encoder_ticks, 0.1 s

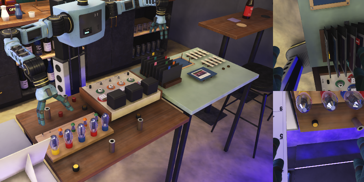R joints 90 93 -90 82 96 -63 -87, 478 -602 241, 46 0 -89, 24 96 12, 112, tips 19 -66 131, 19 66 131, -19 66 131, -19 -66 131. L joints 100 90 -84 117 -83 104 6, 373 398 305, 0 0 -100, 93 -37 0, 112, tips 19 66 131, 19 -66 131, -19 -66 131, -19 66 131. Torso joints 732. Base. Camera 1233 -1155 952, -46 71 -54, 81 58 7
3072,3110,1020,2977,3138,1333,1055,112,19,-66,131,19,66,131,-19,66,131,-19,-66,131,3188,3073,1089,3377,1107,3233,2112,112,19,66,131,19,-66,131,-19,-66,131,-19,66,131,732,0,0,2048

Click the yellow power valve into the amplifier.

3161,3012,951,2858,3119,1135,1050,112,19,-66,131,19,66,131,-19,66,131,-19,-66,131,3190,3075,1083,3380,1105,3229,2112,112,19,66,131,19,-66,131,-19,-66,131,-19,66,131,735,0,0,2048
